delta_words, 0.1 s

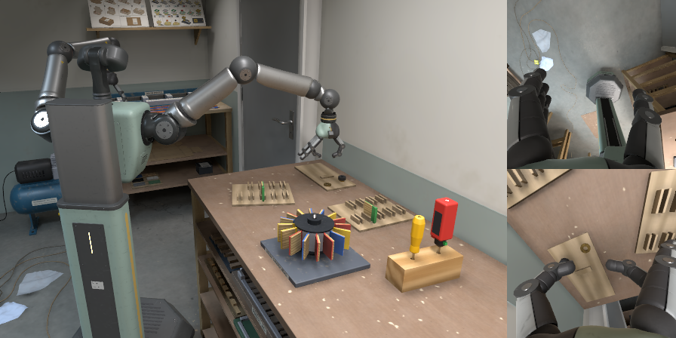R 286 533 1553, -1 100 -1, -100 -1 -4, 42, tips 0 -33 130, 23 100 132, 0 27 130, -23 101 130. L -724 400 2072, 0 100 1, 99 0 -12, 126, tips 0 76 145, 23 -74 147, 0 -74 147, -23 -74 147. Base. Camera 678, 0 35 94, 100 1 0

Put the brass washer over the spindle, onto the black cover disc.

R right 8 down 36 away 38 ccw 2 open 1t500501499i500504496m500501500r500502499 L right 0 B500500500
